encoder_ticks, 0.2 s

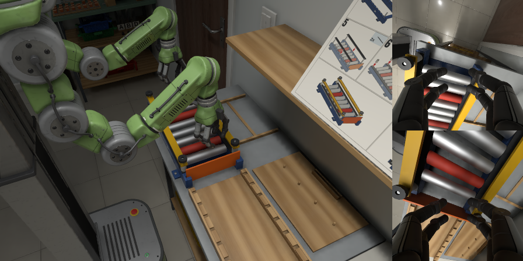R joints -5 -1 22 102 102 164 82, 475 -181 135, 10 -5 -99, 89 46 6, 38, tips 18 -27 147, 18 27 146, -18 27 147, -18 -27 146. L joints 4 -15 55 75 67 -152 -103, 473 209 136, 2 -6 -100, 96 29 0, 39, tips 18 28 146, 18 -28 147, -18 -27 147, -18 27 146. Torso joints 793. Base. Camera 190 -795 799, 25 69 -68, 92 -38 -5
1994,2039,2300,3214,3207,3914,2975,38,18,-27,147,18,27,146,-18,27,147,-18,-27,146,2098,1880,2673,2901,2815,323,878,39,18,28,146,18,-28,147,-18,-27,147,-18,27,146,793,0,0,2048

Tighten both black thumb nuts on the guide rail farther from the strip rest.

1987,2019,2318,3221,3193,3926,2969,38,18,-27,147,18,27,147,-18,27,147,-18,-27,146,2104,1861,2684,2914,2822,317,878,39,19,28,146,18,-28,147,-18,-27,147,-18,26,146,793,2,-1,2048
